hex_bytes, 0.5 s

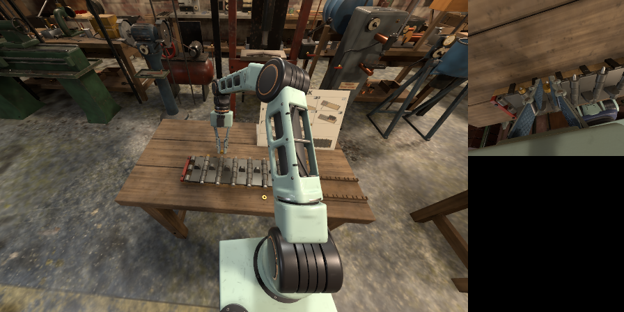R -59 574 521, -3 92 -39, 100 0 -7, 17. Base. Camera 641, 0 77 64, 100 0 0

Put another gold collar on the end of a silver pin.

8007FB8E28097787FBFFF800800800
